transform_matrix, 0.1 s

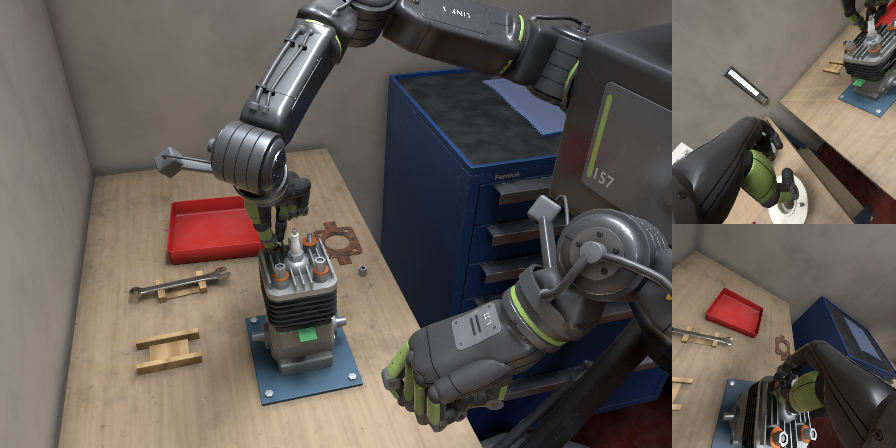R 495 -228 205, -3 -4 -100, -51 -86 5, 3, tips 15 37 124, 24 55 125, 5 56 125, -10 43 56, -22 41 51. L 435 136 233, 0 0 -100, -92 39 0, 18, tips 17 -23 106, 17 -70 108, 6 -44 74, -10 -40 66, -21 -39 60. Base. Camera 666 440 706, -31 -76 -57, -93 38 0
right matrix: 0.862 -0.506 -0.025 0.495 -0.506 -0.861 -0.043 -0.228 0.000 0.050 -0.999 0.205; gripper: 0.003; thumb: 0.015 0.037 0.124; index: 0.024 0.055 0.125; middle: 0.005 0.056 0.125; ring: -0.010 0.043 0.056; little: -0.022 0.041 0.051
left matrix: -0.388 -0.922 0.004 0.435 -0.922 0.388 0.002 0.136 -0.003 -0.003 -1.000 0.233; gripper: 0.018; thumb: 0.017 -0.023 0.106; index: 0.017 -0.070 0.108; middle: 0.006 -0.044 0.074; ring: -0.010 -0.040 0.066; little: -0.021 -0.039 0.060
base: 0.000 0.000 0.000

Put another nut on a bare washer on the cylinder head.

right matrix: 0.867 -0.498 -0.026 0.494 -0.499 -0.866 -0.043 -0.228 -0.001 0.050 -0.999 0.205; gripper: 0.000; thumb: 0.016 0.043 0.122; index: 0.023 0.051 0.124; middle: 0.005 0.053 0.124; little: -0.021 0.041 0.051
left middle: 0.007 -0.044 0.074
